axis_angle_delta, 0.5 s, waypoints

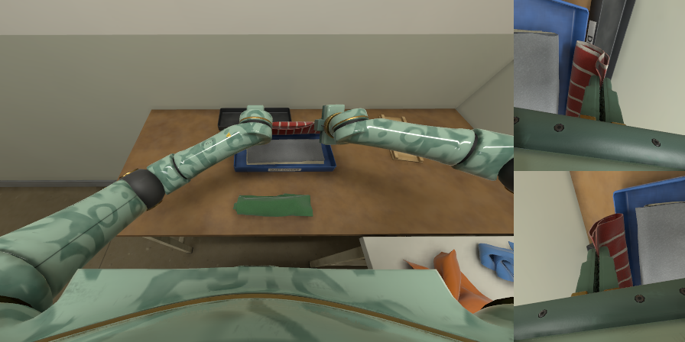R 601 -221 125, 77 -1 -64, -64 -2 -77, 3. L 598 6 125, 77 1 -64, 64 0 77, 3. Base. Head 0 58. Camera 141 0 545, 53 0 -85, 0 -100 0

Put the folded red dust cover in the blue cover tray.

right position: -1.3 0.0 -2.7; rotation: -0.06 -1.00 -0.02 0.5; gripper: 0.2
left position: -1.3 0.0 -2.8; rotation: 0.00 -0.99 -0.14 0.5; gripper: 0.1
base: 0.0 0.0 0.0
head: 0.1 0.0
